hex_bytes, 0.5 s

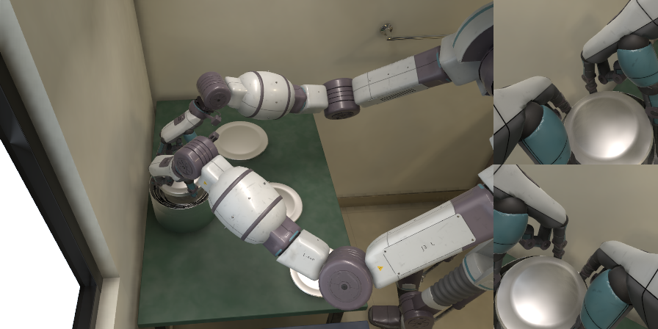R -199 984 947, 2 99 -15, -99 0 -12, 74, tips 20 -8 153, 20 118 155, 9 56 79. L -207 983 847, 5 99 15, 93 0 -36, 73, tips 20 4 153, 19 -123 154, 9 -56 78. Base. Camera 1141, 0 72 69, 100 0 0

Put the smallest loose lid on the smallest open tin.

7F08198D68008008007FA8008008008008008008008008007CB7F08D1800800800839800800800800800800800800800800800800
